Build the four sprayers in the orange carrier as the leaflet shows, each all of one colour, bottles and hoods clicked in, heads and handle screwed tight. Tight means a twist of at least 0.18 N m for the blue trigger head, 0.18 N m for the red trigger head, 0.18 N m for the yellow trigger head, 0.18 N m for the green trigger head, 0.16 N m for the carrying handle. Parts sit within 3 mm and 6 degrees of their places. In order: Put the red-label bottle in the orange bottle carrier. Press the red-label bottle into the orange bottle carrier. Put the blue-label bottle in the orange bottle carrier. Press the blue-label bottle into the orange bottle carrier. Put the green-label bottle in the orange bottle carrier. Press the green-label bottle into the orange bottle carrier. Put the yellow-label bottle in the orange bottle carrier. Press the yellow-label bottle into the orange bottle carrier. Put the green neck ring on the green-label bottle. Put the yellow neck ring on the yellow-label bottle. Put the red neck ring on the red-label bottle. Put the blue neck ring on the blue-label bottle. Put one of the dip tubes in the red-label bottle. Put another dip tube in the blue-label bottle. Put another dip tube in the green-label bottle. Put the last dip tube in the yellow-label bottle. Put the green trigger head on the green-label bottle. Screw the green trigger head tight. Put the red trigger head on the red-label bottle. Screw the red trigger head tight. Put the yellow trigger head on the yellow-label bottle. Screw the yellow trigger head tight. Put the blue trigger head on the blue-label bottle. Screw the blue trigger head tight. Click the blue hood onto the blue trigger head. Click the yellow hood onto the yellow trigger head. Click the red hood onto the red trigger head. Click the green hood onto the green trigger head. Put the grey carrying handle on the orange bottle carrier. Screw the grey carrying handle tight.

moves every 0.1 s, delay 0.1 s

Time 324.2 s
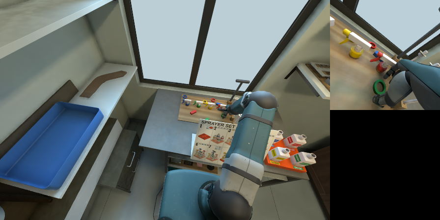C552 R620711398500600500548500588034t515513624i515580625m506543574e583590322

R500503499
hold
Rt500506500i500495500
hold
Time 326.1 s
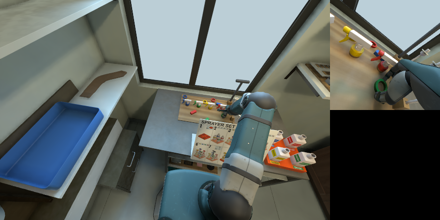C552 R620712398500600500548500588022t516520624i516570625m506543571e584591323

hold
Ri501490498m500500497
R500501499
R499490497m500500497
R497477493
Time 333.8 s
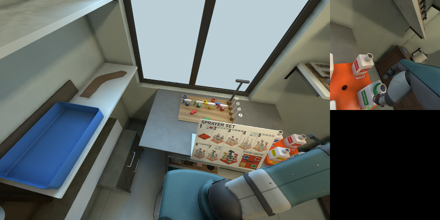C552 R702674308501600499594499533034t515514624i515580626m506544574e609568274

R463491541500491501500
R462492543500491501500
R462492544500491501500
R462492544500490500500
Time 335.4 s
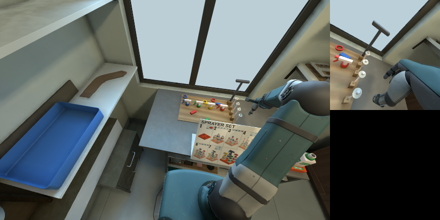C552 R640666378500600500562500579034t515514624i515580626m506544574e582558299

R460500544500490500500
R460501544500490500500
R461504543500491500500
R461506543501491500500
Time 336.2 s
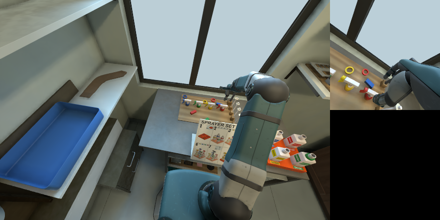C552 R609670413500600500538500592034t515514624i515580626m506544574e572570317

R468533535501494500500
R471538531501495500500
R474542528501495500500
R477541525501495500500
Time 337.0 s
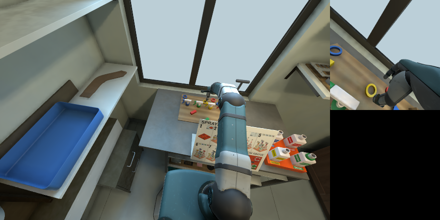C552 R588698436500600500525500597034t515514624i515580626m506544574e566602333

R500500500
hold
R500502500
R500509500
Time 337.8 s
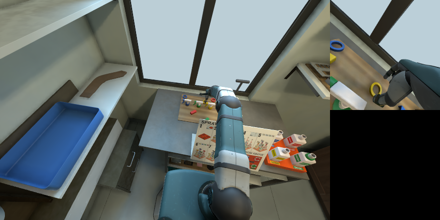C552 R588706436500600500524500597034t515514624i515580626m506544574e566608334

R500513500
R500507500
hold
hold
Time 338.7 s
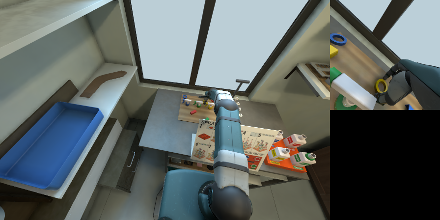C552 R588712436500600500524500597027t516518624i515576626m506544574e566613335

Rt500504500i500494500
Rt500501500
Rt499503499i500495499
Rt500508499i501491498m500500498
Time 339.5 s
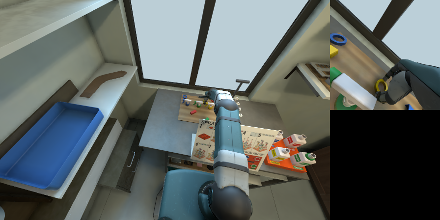C552 R588712436500600500524500597021t515521624i515570625m506544571e566613335

Rm500500497
hold
R501498500m500500497
R503488499
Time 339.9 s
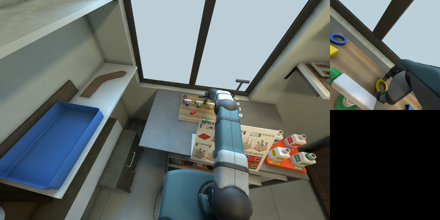C552 R588712436500600500524500597021t515521624i515570626m507544567e566613335

R506475497500501500500m500500497
R514462492500503500500
R521455488500504500500
R525452486499504500500m500501498
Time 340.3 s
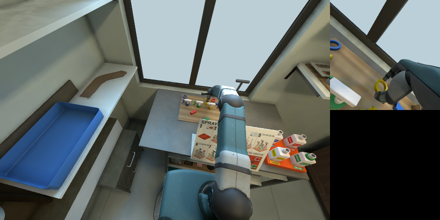C552 R592700434500600501527499596021t515521624i515570626m507544564e567604333

R527452484499504500500
R528455480499505500500
R530458475500506500500
R532463471500506500500
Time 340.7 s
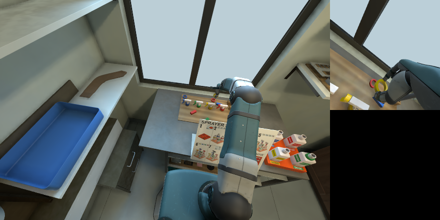C552 R603681427500600500533499594022t515521624i515570626m507545562e571587327

R534468467499507500500
R535474463499508500500
R536480460499508500500
R535486457499508500500
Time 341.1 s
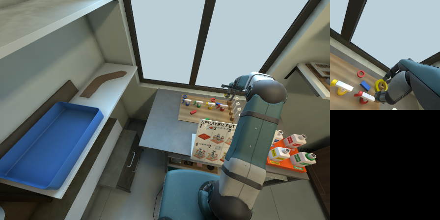C552 R617668413500600501543499590022t515521624i515570626m507545562e575572317

R535492455499508500500
R535496453499509500500
R535499452499509500500
R534500452500509500500
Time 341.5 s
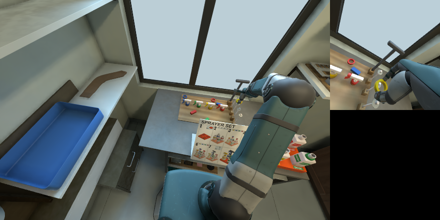C552 R631665394500600500554500584022t515521624i515570626m507545562e579563307

R534500453500510500500
R534500452499510500500
R533501451499510500500
R532501450499510500500
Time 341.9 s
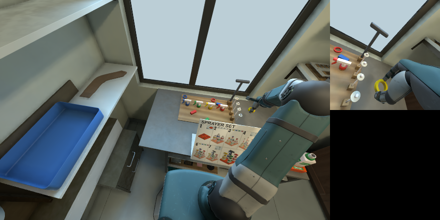C552 R645665374500600500565500576022t515521624i515570626m507545562e583558298

R531501449500510500500
R529502449500510500500
R528502448499510500500
R527503447499510500500
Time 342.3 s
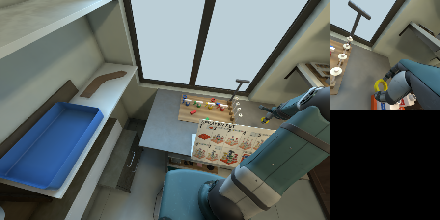C552 R656665354500600501576500565022t515521624i515570626m507545562e587555289

R526503446500511500500
R524504445500511500500
R522505445499511500500
R521505447499510500500
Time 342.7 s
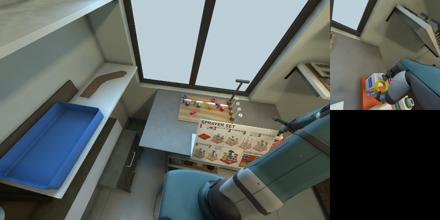C552 R666667331500600500585500552022t515521624i515570626m507545562e590553281

R519506451500510500500
R514509463500508500500
R509511477
R505508489499502500500
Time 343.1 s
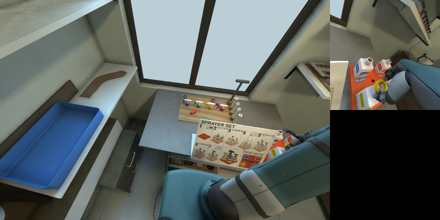C552 R673670315500600500591500541022t515521624i515570626m507545562e593553275

hold
hold
hold
R502503500498500504500
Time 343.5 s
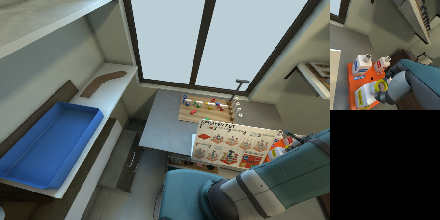C552 R674672313500600500592500540022t515521624i515570626m507545562e595553274

R504507501496500509500
R504509501496500508500
R502508500498500504500
R498505499500500500500
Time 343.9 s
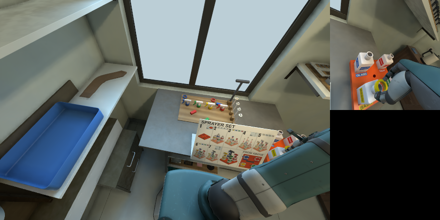C552 R674675313490599496591511540022t515521624i515570626m507545562e597556275

R497503499501500497500
R497504499503500493500
R497507499504500491500
R498512499503500493500
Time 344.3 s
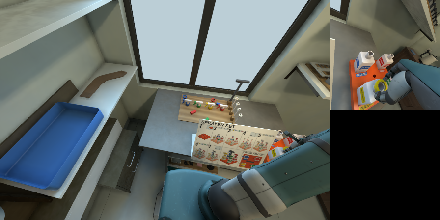C552 R674676312497600498592504540022t515521624i515570626m507545562e598556275

R500515500
R501512500
hold
hold
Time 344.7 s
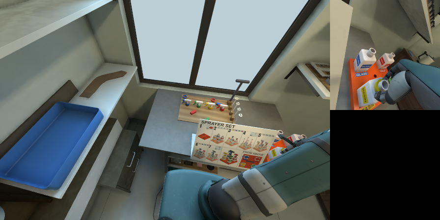C552 R674681312501600500592499540022t515521625i515570626m507545562e600558276

hold
Rt500509498i501492498
Rt500503500i500497500
Rt500499500i500501500
Rt500497500i500503500
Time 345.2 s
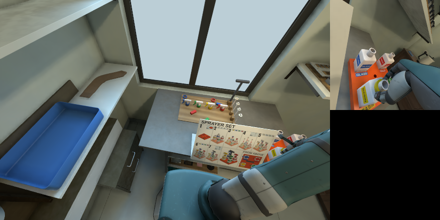C552 R674681312501600500592499540022t515521624i515570626m507545562e600558276

Rt500495500i500505500
Rt500493500i500508500m500499505
Rt500497500i500506500m500498507
Ri500503500m500499509
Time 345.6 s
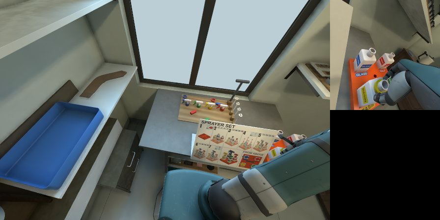C552 R674681312501600500592499540030t515516625i515576626m507545564e600558276

hold
Ri500499500m500500504
hold
Rm500500502
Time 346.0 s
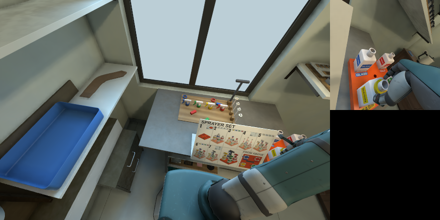C552 R674681312501600500592499540031t515515625i515578626m507543573e600558276

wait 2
R499489501
R499479503t500498500i500502500
R497478512501500500500
R494483523503499501500
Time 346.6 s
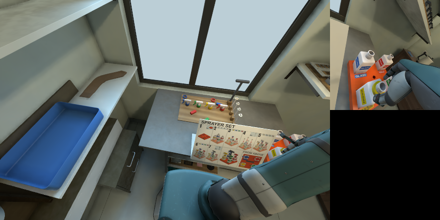C552 R674677313501600500592499540032t515515625i515579626m507543574e597556275

R491485537504498501500
R489484547505497501500
R487484551506497501500
R486485553506497501500
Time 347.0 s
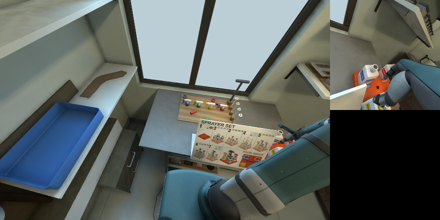C552 R670670327500600506590498543034t515513625i515580626m507543574e593554279

R484486554506497501500
R483487554506497502500
R482488554506498502500
R481490553506498502500
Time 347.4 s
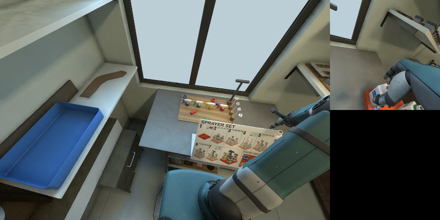C552 R664664349498599514589496546034t515513625i515580626m507543574e590555286

R480492553506498502500
R479494552506498503500
R480496545506499502500
R483498536505499502500
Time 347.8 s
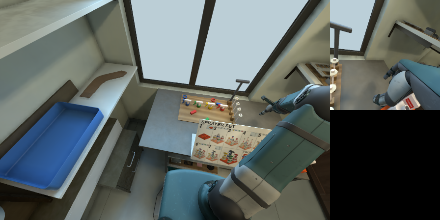C552 R657660371493597522587495548034t515513625i515580626m507543574e587557293

R487499525503499501500
R490500518502499501500
R489502521503499501500
R484503529504499502500
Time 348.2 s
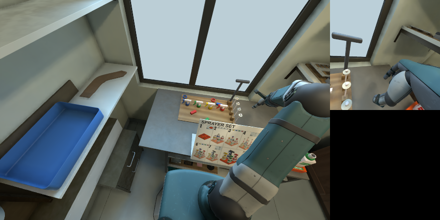C552 R651660382491596526587495549034t515513625i515580626m507543574e586560298

R478508538505499503500
R474512544505499504500
R472517545505498504500
R471520544505498503500
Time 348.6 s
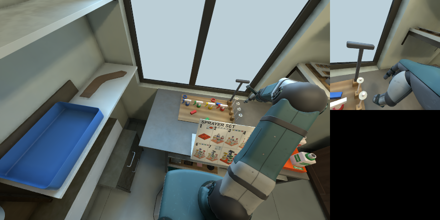C552 R643663398486594532586495550034t515513625i515580626m507543574e584565305

R470524541506499504500
R470528540506499504500
R470531538505499504500
R471533536504499504500
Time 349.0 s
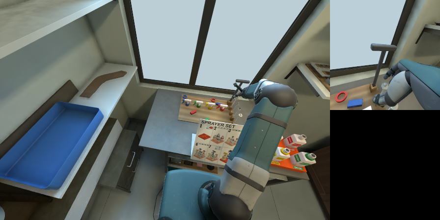C552 R630673416480590538585497552034t515513625i515580626m507543574e582576316

R471534534504499504500
R471535534505499503500
R472535534505499503500
R474534531504499504500
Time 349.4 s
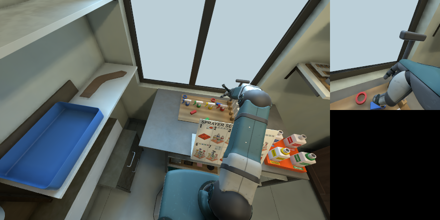C552 R618687431475587543585499553034t515513625i515580626m507543574e579591325

R481529522
R488524513502500502500
R495513506
R499505502501500500500
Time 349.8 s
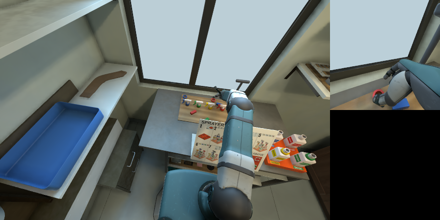C552 R609699440470584545584500554034t515513625i515580626m507543574e576607331

hold
hold
R500509500
R500517500
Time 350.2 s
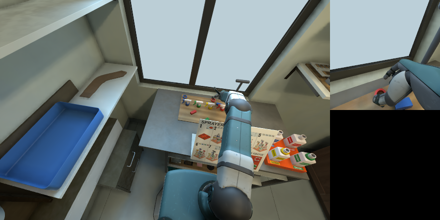C552 R609700441470584546584500554034t515513625i515580626m507543574e576608331

R500523499
R501522499
R501518500
R501513500
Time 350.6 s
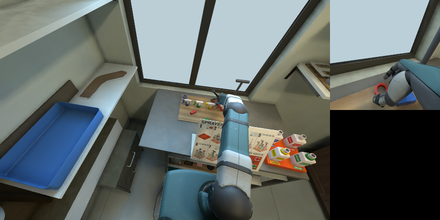C552 R609708441470584546584500554034t515513625i515580626m507543574e576615331

R501507500
R501502500
hold
Rt499506500i500494500
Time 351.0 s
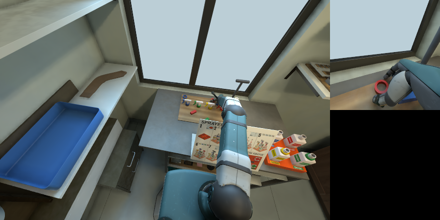C552 R609712441470584546584500554034t516513625i515580626m507543574e576619332

hold
Ri500499500
Rt499505500
hold
Rt499505500
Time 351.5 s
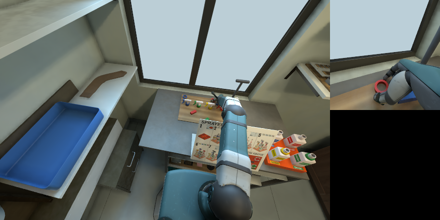C552 R609712441470584546584500554027t516519625i515578626m507543574e576619332

Rt499505499
Rt499506499
hold
Rt500503500
Rt500503500
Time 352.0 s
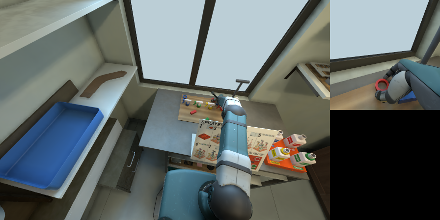C552 R609712441471584546584500554022t515524624i515578626m507543574e576619332

hold
R500501500t500499500i500498499
Rt500502499i501494499m500500499
Rt500507499i501490499m500500497
